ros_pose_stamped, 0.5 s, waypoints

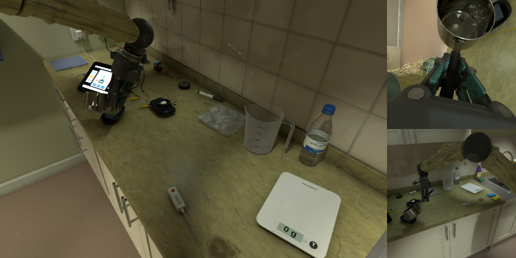R 801 -335 165, -9 45 -89, 41 -80 -44, 19. Camera 62 -501 570, 79 -11 -60, -13 -99 1
pose: {position: {x: 0.8011, y: -0.3351, z: 0.1646}, orientation: {x: -0.948, y: -0.216, z: -0.008, w: 0.235}}
gripper: {position: 0.0188}

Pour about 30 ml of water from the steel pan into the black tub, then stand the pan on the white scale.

pose: {position: {x: 0.8011, y: -0.3350, z: 0.1663}, orientation: {x: -0.945, y: -0.221, z: -0.014, w: 0.240}}
gripper: {position: 0.0000}
